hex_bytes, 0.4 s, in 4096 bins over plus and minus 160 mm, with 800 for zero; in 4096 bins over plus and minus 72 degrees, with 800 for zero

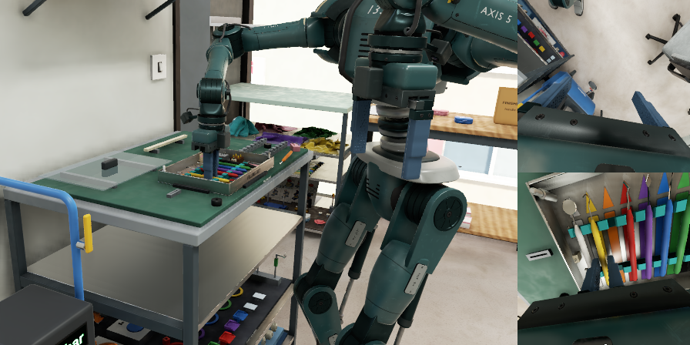R -104 374 1150, 0 100 0, 40 0 92, 15. L 169 162 608, 0 100 0, 34 0 -94, 110. Base. Camera 1251, 1 30 95, 100 -4 0

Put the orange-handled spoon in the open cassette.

8017FE5C5800800800DE1800800800800800800000800800800
